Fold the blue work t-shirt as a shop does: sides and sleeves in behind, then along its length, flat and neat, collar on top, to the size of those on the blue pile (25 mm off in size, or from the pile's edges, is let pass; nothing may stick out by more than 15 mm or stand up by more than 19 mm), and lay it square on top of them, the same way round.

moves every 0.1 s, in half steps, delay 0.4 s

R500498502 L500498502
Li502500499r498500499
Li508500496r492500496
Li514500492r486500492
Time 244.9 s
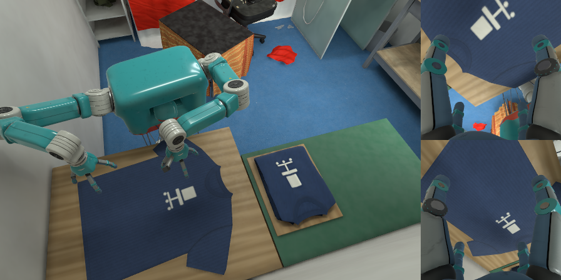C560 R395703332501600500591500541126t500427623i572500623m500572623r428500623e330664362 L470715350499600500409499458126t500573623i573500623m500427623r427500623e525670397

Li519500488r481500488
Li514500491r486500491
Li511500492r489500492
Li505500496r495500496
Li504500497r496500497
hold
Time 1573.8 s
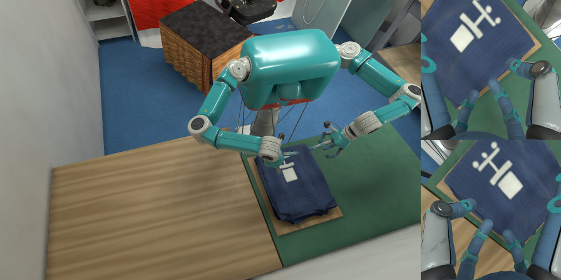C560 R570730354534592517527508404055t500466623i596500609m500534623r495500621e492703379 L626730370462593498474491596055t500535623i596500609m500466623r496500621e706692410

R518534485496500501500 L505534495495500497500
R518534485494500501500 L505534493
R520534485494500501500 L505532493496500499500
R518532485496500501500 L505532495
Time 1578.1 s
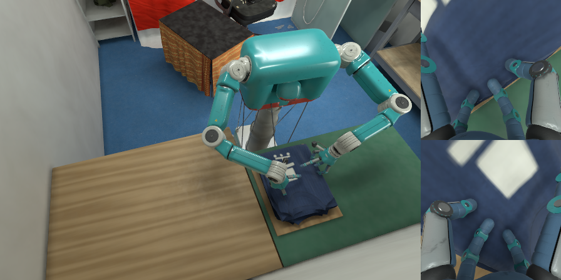C560 R582765343533594509527500404054t500466623i596500609m500534623r497500620e505719378 L629766365467594491473500596054t500534623i596500609m500466623r497500620e705709412

L500500502
R498500502
hold
L500500502
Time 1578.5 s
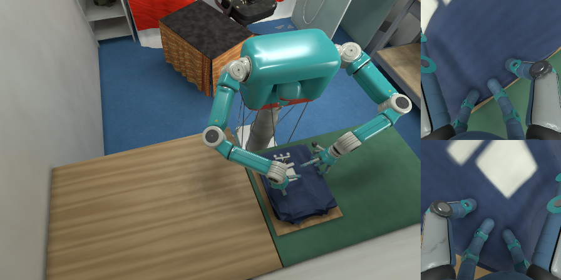C560 R582765343533594509527500404054t500466623i596500609m500533623r497500620e505719378 L629765365467594491473500596054t500534623i596500609m500466623r497500620e705709412

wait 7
R500498502 L500498502
R500490502 L500488502
R500480502 L500478502
R500474502 L500474502
R500472502 L498474502
R500472502 L498474502
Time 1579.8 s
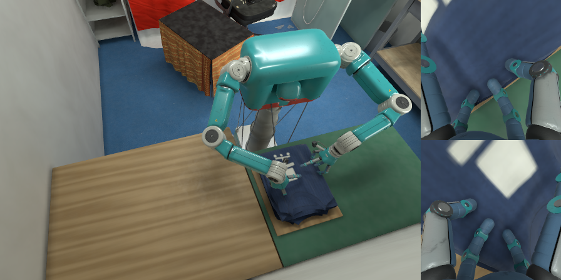C560 R582765343533594509527500404054t500466623i596500609m500534623r497500620e505719378 L629765365467594491473500596055t500534623i596500609m500466623r497500620e705709412

R498476500 L500476502
R498486500 L500484502
R500494502
hold
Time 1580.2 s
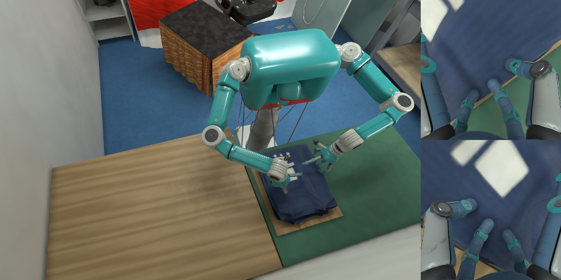C560 R582760343533594509527500404054t500466623i596500609m500534623r496500621e504717378 L629760366467594491473500596055t500535623i596500609m500466623r497500620e706706412

L500498500
hold
hold
R496496503 L500496502
R493496505
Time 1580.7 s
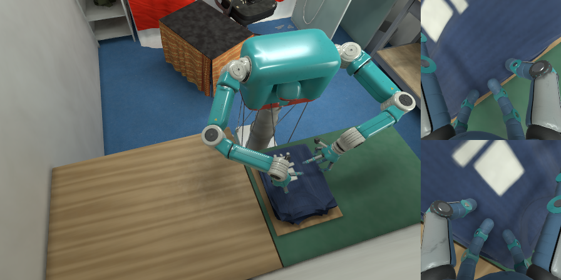C560 R582758343533594509527500404054t500466623i596500609m500534623r496500621e504716377 L629758366467594491473500596055t500535623i596500609m500466623r497500620e706705412

R487494508 L498494502
R481492511 L498494502
R476492516 L500494502
R471490521 L500492502
R470490527 L498492502
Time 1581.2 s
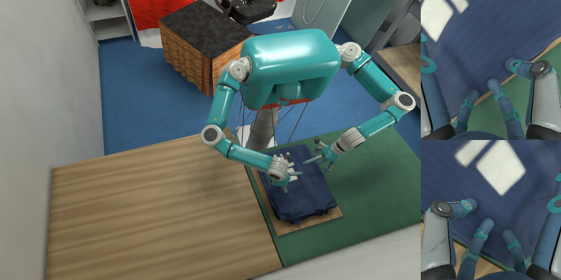C560 R581758343533594509527500404054t500466623i596500609m500534623r496500621e504716378 L629758365467594491473500596055t500535623i596500609m500466623r497500620e706705412

R473492532 L498494502
R475494536 L499494504
R480496539 L499494504
R481498545 L488494500
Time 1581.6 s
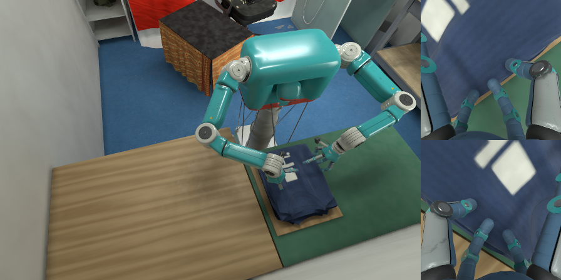C560 R576756347533594509527500404054t500466623i596500609m500534623r496500621e498716379 L629757366467594491473500596055t500535623i596500609m500466623r497500620e706704412

R481498549 L473496496
R483498547502500500500 L456496492
R484500545 L446496488
R488500538 L443498486
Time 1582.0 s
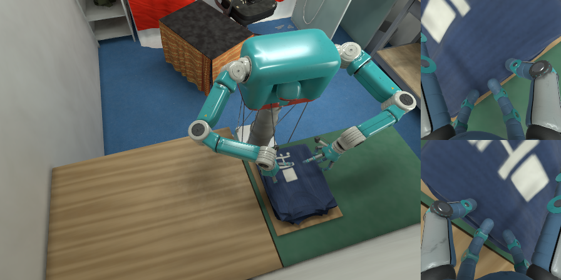C560 R571756355533594509527500404054t500466623i596500609m500534623r496500621e491716383 L628756366467594491473500596055t500535623i596500609m500466623r497500620e706704411

R489500534 L450500489
R492500527 L456500490
R494502525 L458502490
R495502519 L464504491
